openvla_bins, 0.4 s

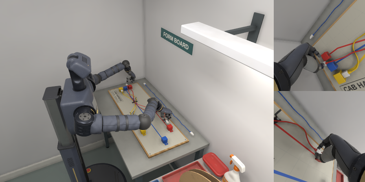R 231 228 1594, 14 92 37, 90 -28 34, 5, tips 16 32 124, 16 60 125, 7 45 63, -10 43 55, -22 42 50. L -74 -87 2029, -35 76 55, -87 -4 -50, 13, tips 15 -27 124, 15 -66 125, 6 -43 74, -10 -40 66, -21 -39 59. Base. Camera 1148, -4 -82 -57

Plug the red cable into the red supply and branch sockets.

128 128 128 128 128 128 0 128 128 128 128 128 128 128 128 128 128 128 128 128 128 128 121 124 138 112 120 139 35 128 128 128 128 128 128 128 128 128 128 128 128 128 128 128 128 128 128
